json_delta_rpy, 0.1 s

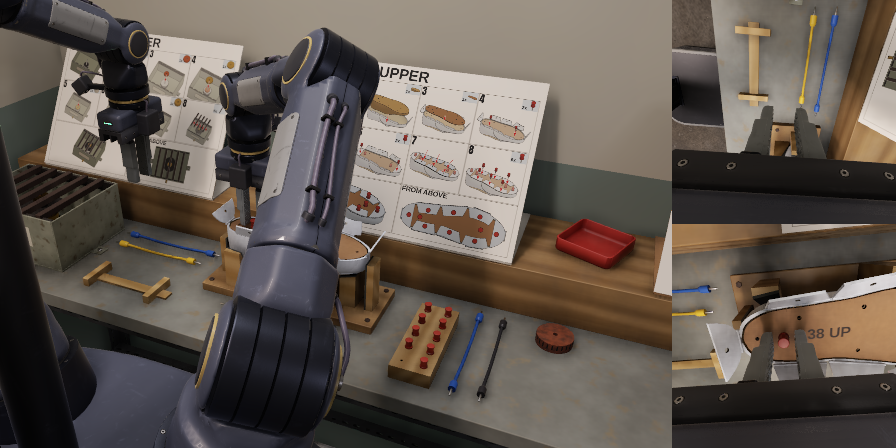R 528 92 131, 0 0 -100, 1 -100 0, 22. L 485 289 200, 0 0 -100, 100 0 0, 22. Base. Camera -352 -447 689, 80 35 -49, 40 -91 1

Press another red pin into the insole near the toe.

{"right": {"position": {"x": -0.1, "y": -0.9, "z": 6.8}}}
